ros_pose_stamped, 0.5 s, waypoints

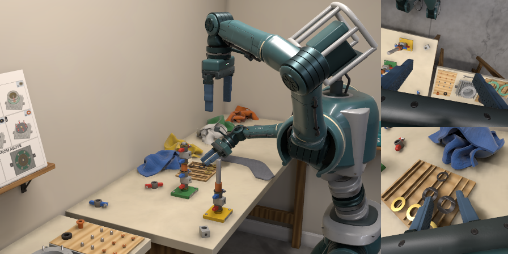R 639 -356 849, 57 60 -56, 72 -69 -1, 42. L 287 302 1308, 0 0 -100, 0 100 0, 110. Base. Camera -211 1429 1605, 44 -85 -29, -89 -46 0
right_pose: {position: {x: 0.6395, y: -0.3563, z: 0.8489}, orientation: {x: -0.815, y: -0.344, z: -0.427, w: 0.188}}
right_gripper: {position: 0.0422}
left_pose: {position: {x: 0.2865, y: 0.3025, z: 1.3077}, orientation: {x: -0.001, y: 1.000, z: 0.000, w: 0.000}}
left_gripper: {position: 0.1100}
base: {forward: 0.0000, left: 0.0000, turn_left: 0.000}

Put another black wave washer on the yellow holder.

right_pose: {position: {x: 0.6395, y: -0.3563, z: 0.8449}, orientation: {x: -0.814, y: -0.347, z: -0.426, w: 0.187}}
right_gripper: {position: 0.0302}
left_pose: {position: {x: 0.2864, y: 0.3025, z: 1.3078}, orientation: {x: -0.001, y: 1.000, z: 0.000, w: 0.001}}
